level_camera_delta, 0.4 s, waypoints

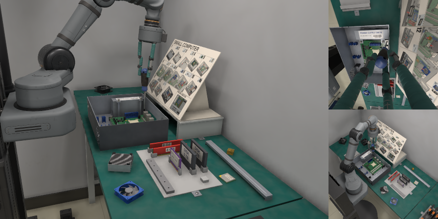R -68 276 1183, -9 99 -9, 46 12 88, 35. Base. Camera 491, 2 35 94, 100 -5 0

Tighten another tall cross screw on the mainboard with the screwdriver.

R498500501500393500465 B500500500
